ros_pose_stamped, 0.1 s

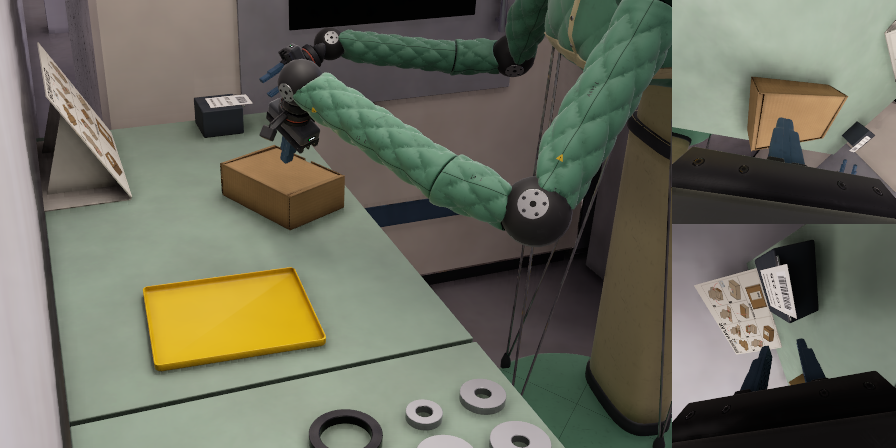R 725 -570 124, 85 32 -42, -42 -7 -90, 36. L 744 0 167, 9 -44 -89, 51 -75 42, 0. Base. Camera 929 1638 875, -15 -87 -47, -99 17 1
right_pose: {position: {x: 0.7250, y: -0.5701, z: 0.1243}, orientation: {x: -0.674, y: 0.508, z: -0.287, w: 0.454}}
right_gripper: {position: 0.0357}
left_pose: {position: {x: 0.7438, y: 0.0004, z: 0.1666}, orientation: {x: 0.935, y: 0.270, z: -0.018, w: 0.230}}
left_gripper: {position: 0.0000}
base: {forward: 0.0000, left: 0.0000, turn_left: 0.000}

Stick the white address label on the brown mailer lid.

right_pose: {position: {x: 0.7337, y: -0.5991, z: 0.1129}, orientation: {x: -0.671, y: 0.509, z: -0.291, w: 0.453}}
left_pose: {position: {x: 0.7441, y: 0.0000, z: 0.1663}, orientation: {x: 0.935, y: 0.270, z: -0.018, w: 0.230}}
left_gripper: {position: 0.0001}
